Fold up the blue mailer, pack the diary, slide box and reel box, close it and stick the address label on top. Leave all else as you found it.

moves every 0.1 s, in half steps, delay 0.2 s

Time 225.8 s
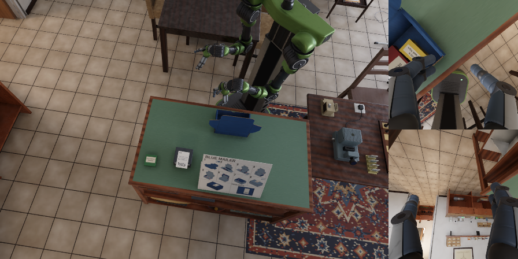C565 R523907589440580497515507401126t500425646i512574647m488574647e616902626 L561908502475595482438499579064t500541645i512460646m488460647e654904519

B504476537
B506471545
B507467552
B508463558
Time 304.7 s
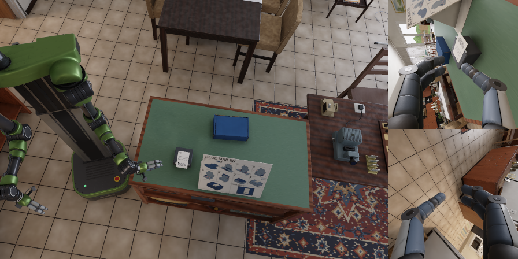C565 R306904307565569467562428470028t500477646i512523647m488522647e269860406 L465905377586540532460591492030t500524645i512477646m488478647e372860430

hold
hold
hold
L500500500
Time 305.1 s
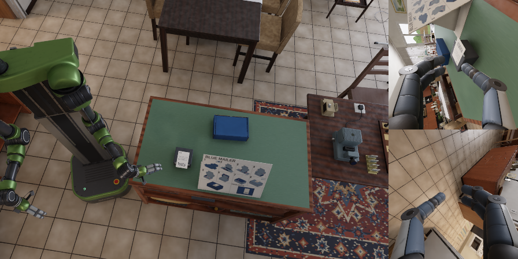C565 R305903302565569468562428470028t500477646i512523647m488522647e268860401 L464905373586540532460591491030t500524645i512477646m488478647e371860425

hold
hold
hold
hold
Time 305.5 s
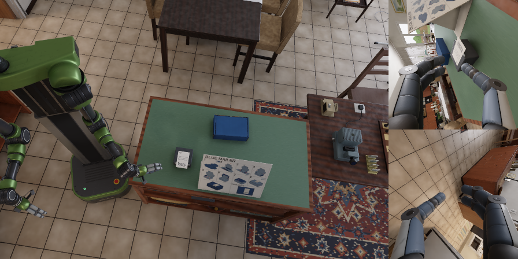C565 R306903303565569467562428470028t500477646i512523647m488522647e268860401 L465905373586541532460591491030t500524645i512477646m488478647e371860425

hold
hold
hold
hold
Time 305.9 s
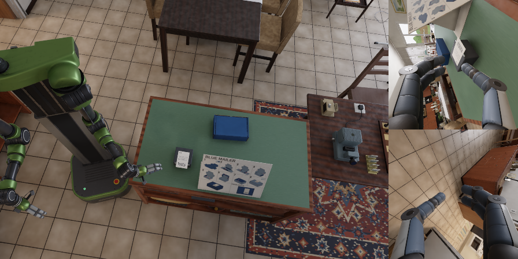C565 R306903303565569467562428470028t500477646i512523647m488522647e268860401 L464905373586541532460591491030t500524645i512477646m488478647e371860425

L513514502501496496500
L528532501502490489500
L547550500504484482500
L557564499505480477500
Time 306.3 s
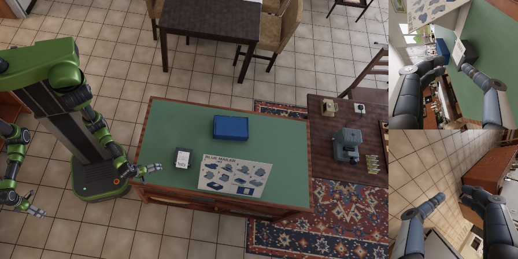C565 R306903303565569467562428470028t500477646i512523647m488522647e268860401 L465905373586540532461591491030t500524645i512477646m488478647e372860425

L563570499506478475500
L563570499506478475500
L553558500505482479500
L540544500503488484500
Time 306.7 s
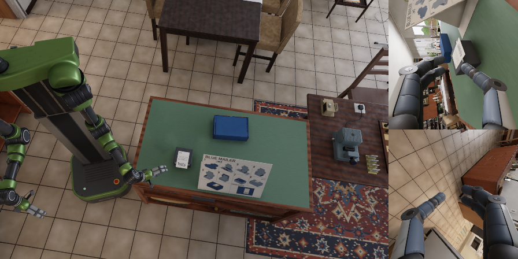C565 R306903303565569467562428470028t500477646i512523647m488522647e268860401 L476917373586526545476597491030t500524645i512477646m488478647e382860412

L522524503501492491500
L509510501
hold
hold
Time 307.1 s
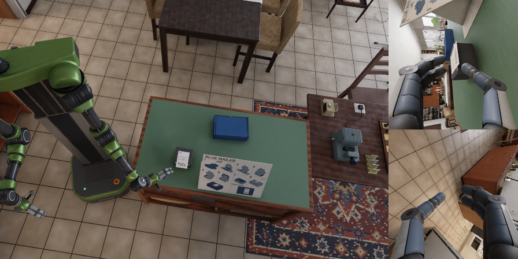C565 R306903303565569467562428470028t500477646i512523647m488522647e268860401 L482924373584517552485599491030t500524645i512477646m488478647e388859405

hold
hold
hold
L505510507504500494500
L509520514508500487500
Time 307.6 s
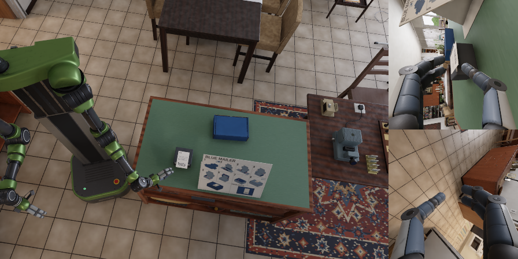C565 R306903303565569467562428470028t500477646i512523647m488522647e268860401 L482924373584517552485599491030t500524645i512477646m488478647e388858404

L517528519510500481500
L525528523510502481500
L533522528508502487500
L537514533
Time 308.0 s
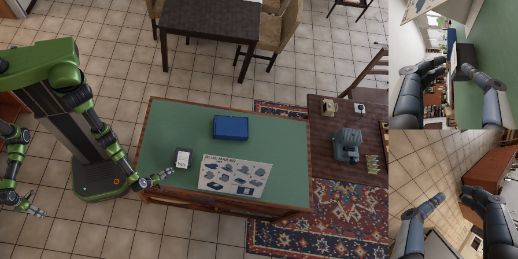C565 R306903303565569467562428470028t500477646i512523647m488522647e268860401 L484927374584510553491600495030t500524645i512477646m488478647e391858402

L537506533
L533502528
L528500526
L524498521
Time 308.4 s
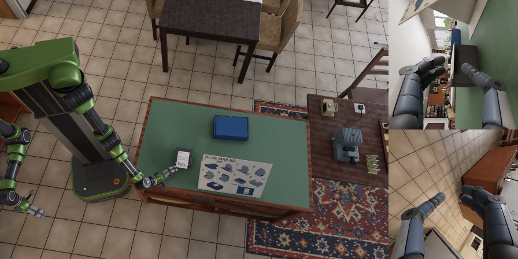C565 R306903303565569467562428470028t500477646i512523647m488522647e268860401 L490930379585503552498600498030t500524645i512477646m488478647e396856399

L516498515
L509498507
hold
hold
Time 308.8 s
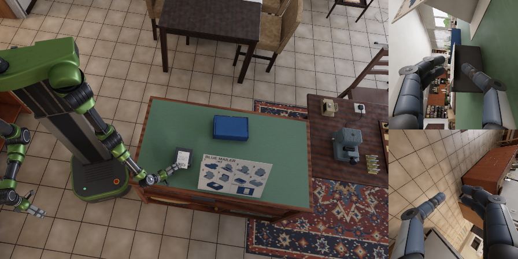C565 R306903303565569467562428470028t500477646i512523647m488522647e268860401 L495930383585503552497600498030t500524645i512477646m488478647e398856399

hold
Lt500496500i500504500m500505500
Li500505500
Lt500496500i500505500m500505500
Lt500496500i500505500m500505500
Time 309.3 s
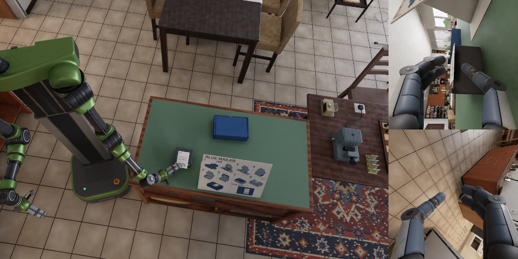C565 R306903303565569467562428470028t500477646i512523647m488522647e268860401 L495930383585503552497600498026t500522645i512479646m488480647e398856399

Lt500496500i500505500m500505500
Lt500496500i500505500m500505500
Lt500496500i500505500m500506500
Lt500496500i500505500m500506500
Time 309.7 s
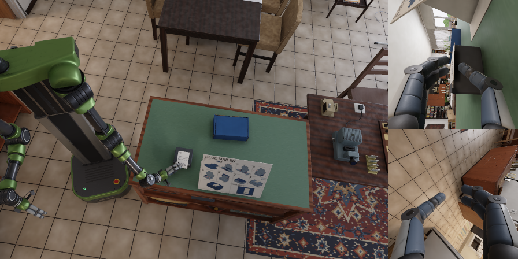C565 R306903303565569467562428470028t500477646i512523647m488522647e268860401 L495930383585503552497600498015t500517645i512485647m488486647e398856399

Lt500496500i500505500m500506500
Lt500496500i500505500m500506500
Lt500496500i500505500
Lt500496500i500505500m500501499
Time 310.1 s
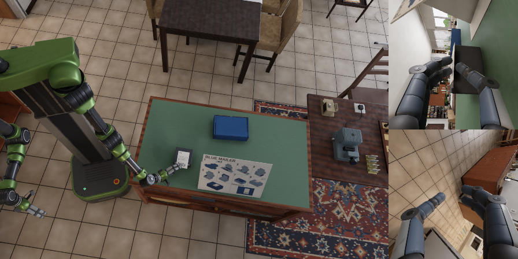C565 R306903303565569467562428470028t500477646i512523647m488522647e268860401 L495930383585503552497600498003t500512645i512491647m488493647e398856399

Lt500496500m500501499
Lt500499500i500501500m500503499
Lt500496498i500504498m500507498
Lt500491495i500507496m500510496
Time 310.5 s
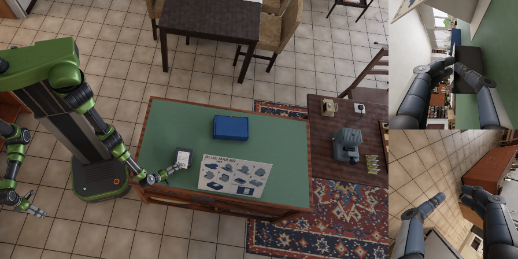C565 R306903303565569467562428470028t500477646i512523647m488522647e268860401 L495930383585503552497600498000t500509646i512495647m488494647e398856399

Lt500488494i500510495m500512495
Li500508496
hold
Lm500512495
Li500505498
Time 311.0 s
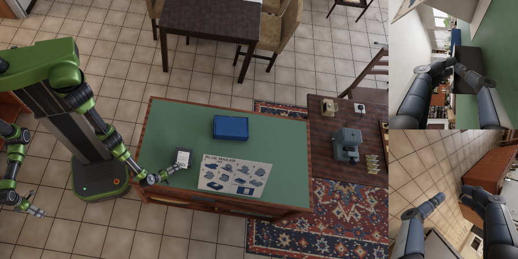C565 R306903303565569467562428470028t500477646i512523647m488522647e268860401 L496930383585503552497600499000t500507645i512498645m488495647e398856399

Lm500512494
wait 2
Lt500495497i500502499m500506497
Lt500500501i500501500m500500501
Lt500502500i500498500m500499500
Lt500503500i500497500m500497500
Lt500504500i500496500m500496500
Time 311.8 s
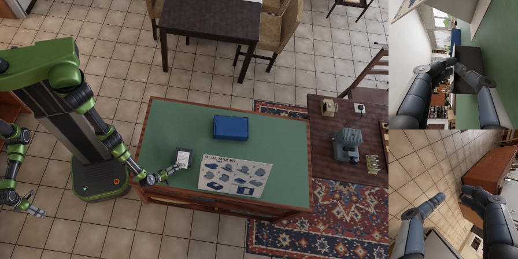C565 R306903303565569467562428470028t500477646i512523647m488522647e268860401 L495930383585503552497600499000t500508645i512497645m488493648e398856399

Lt500509500i500490500m500490499
Lt500513501i500488501m500490499
Lt500515501
Li500495501
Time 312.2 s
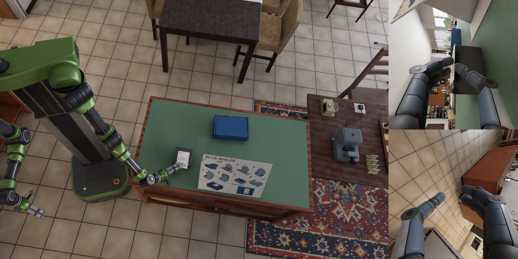C565 R306903303565569467562428470028t500477646i512523647m488522647e268860401 L496929383585503552497600498008t500512643i512488645m488486647e398856399

Lt500501501m500499500
Lt500496500
hold
hold
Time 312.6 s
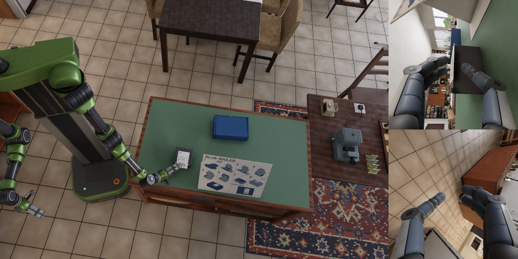C565 R306903303565569467562428470028t500477646i512523647m488522647e268860401 L495930383585503552497600498021t500521645i512483646m488482646e398856399

Lt500499500
L499498503
L498498507
L500498511
L500498513
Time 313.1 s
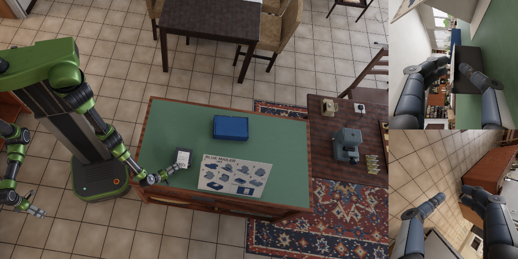C565 R306903303565569467562428470028t500477646i512523647m488522647e268860401 L495930383585503552497600498019t500519645i512483646m488482646e398856399

L502498512
hold
hold
hold
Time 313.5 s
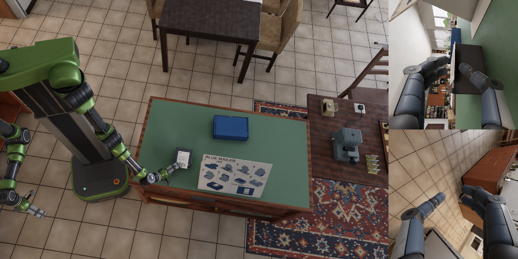C565 R306903303565569467562428470028t500477646i512523647m488522647e268860401 L496930385585503552497600498019t500519645i512483646m488482646e398856400

Lt500496500i500503500m500504500
Li500504500
Lt500496500m500505500
Lt500496500i500504500m500505500
Lt500496500i500504500m500505500
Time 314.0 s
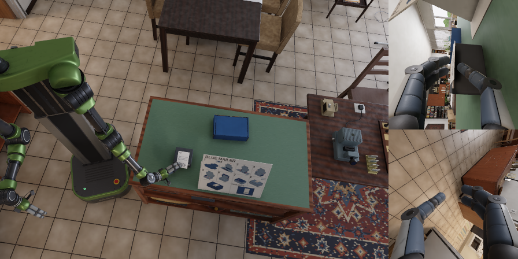C565 R306903303565569467562428470028t500477646i512523647m488522647e268860401 L496930385585503552497600498012t500515645i512486646m488486646e398856400

Lt500496500i500504500m500505500
Lt500496500i500504500m500505500
Lt500496500i500504500m500505500
Lt500496500i500504500m500504500
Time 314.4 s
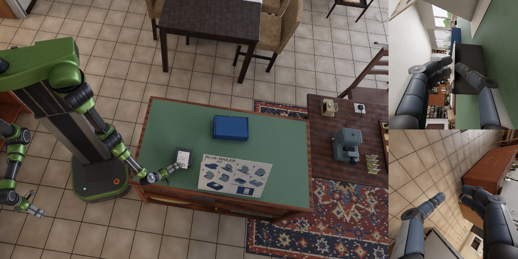C565 R306903303565569467562428470028t500477646i512523647m488522647e268860401 L496930385585503552497600498003t500511645i512490646m488491647e398856400

Lt500499500i500499500m500501500
Lt500496498i500503499m500504498
Lt500491495i500506497m500508496
Lt500488494i500509496m500510495
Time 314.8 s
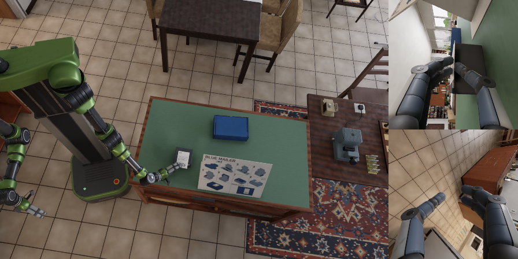C565 R306903303565569467562428470028t500477646i512523647m488522647e268860401 L496930385585503552497600498000t500508645i512492646m488493647e398856400

hold
Lm500510496
hold
hold
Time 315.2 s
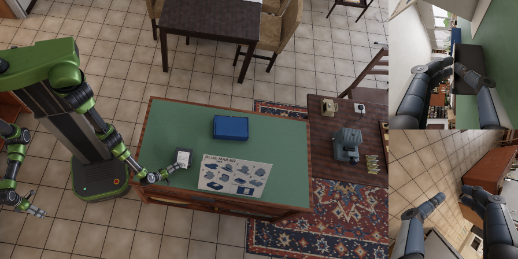C565 R306903303565569467562428470028t500477646i512523647m488522647e268860401 L496930385585503552497600498000t500507644i512493646m488494646e398856400

Lm500510495
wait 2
L495490491
L494480483
L492468473
L492460471
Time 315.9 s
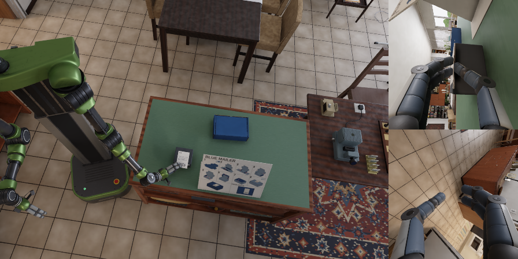C565 R306903303565569467562428470028t500477646i512523647m488522647e268860401 L496929384585503552497600498000t500506644i512494646m488495646e397856400

L494452472
L494444470
L483438466500504500500
L467438456499512503500
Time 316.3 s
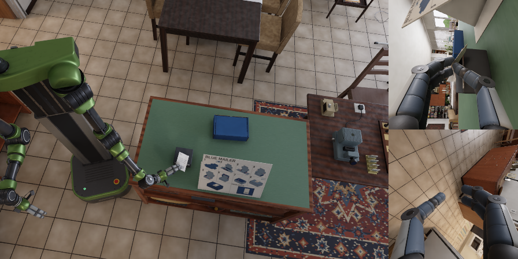C565 R306903302565569467562428470028t500477646i512523647m488522647e268860401 L495921379585503552497600498000t500505644i512494645m488495646e394857401

L445442441499524503500
L423448432499534504500
L409452429500540506500
L403454431500544506500
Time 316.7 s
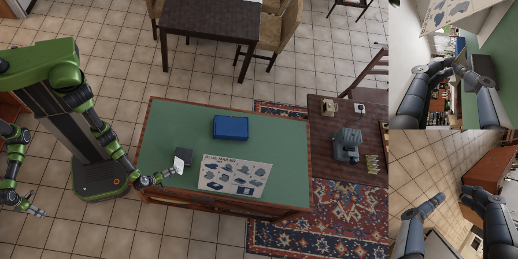C565 R306903303565569467562428470028t500477646i512523647m488522647e268860401 L489913371589505544495600498000t500505644i512494645m488495646e388859405

L401456436500546506500
L402460439501546508500
L401462444499546509500
L402464446499546509500
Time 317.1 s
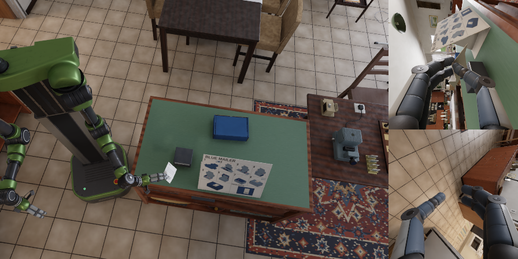C565 R306903303565569467562428470028t500477646i512523647m488522647e268860401 L470904357598511517489599500000t500505644i512494645m488495646e376860420

L402466450497548510500
L402468452497548510500
L403472454497546510500
L403476454495546510500
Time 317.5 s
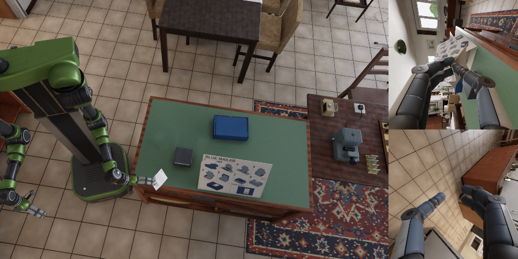C565 R306903303565569467562428470028t500477646i512523647m488522647e268860401 L455899348598516493484599502000t500505644i512494645m488495646e372859429

L404480456495546510500t500492497i500508497m500510496
L404484458495546510500
L405486460495546510500
L406490461493548511500
